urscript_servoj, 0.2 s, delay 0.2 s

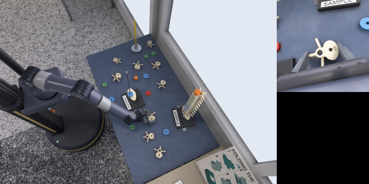R joints 40 84 43 57 34 -88, 675 -382 25, 67 5 -74, 8 -100 0, 80. Torso joints 535. Base. Camera 495 -739 1287, 12 41 -91, 94 -34 -3
servoj([0.7004, 1.4654, 0.7524, 0.9946, 0.5932, -1.5393])
rq_move(70)
set_torso([0.535])
set_base([0.000, 0.000, 0.0000])

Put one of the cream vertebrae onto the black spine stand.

servoj([0.6777, 1.2494, 0.9269, 0.8572, 0.5398, -1.3092])
rq_move(93)
